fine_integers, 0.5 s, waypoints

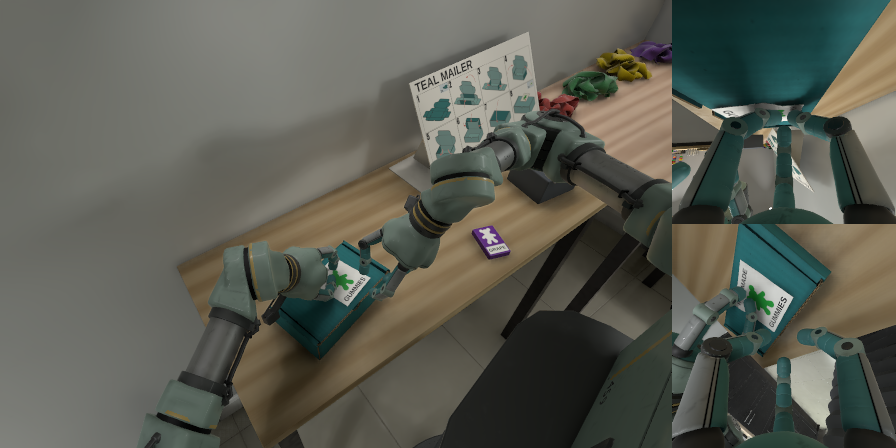R 431 -51 116, 29 35 -89, -95 -4 -32, 36, tips 0 -26 147, 22 13 146, -22 13 146. L 526 -21 75, 9 -65 -76, 87 43 -26, 10, tips 0 13 146, 11 -5 146, -12 -7 146. Base. Camera 200 252 675, 49 -46 -74, -71 -70 -4
43089,-5144,11590,-19839,17902,250,3557,0,-2558,14651,2249,1301,14641,-2241,1279,14648,52594,-2088,7455,12731,22685,-7705,1036,0,1323,14607,1104,-523,14603,-1234,-680,14644,0,0,0

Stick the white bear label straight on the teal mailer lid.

44757,-16710,14947,-20860,19434,3128,3551,0,-2531,14696,2224,1295,14637,-2213,1281,14620,52581,-2130,9492,12778,22877,-7557,2943,0,2573,15122,2519,-1144,15125,-1244,-669,14714,14,-14,-8
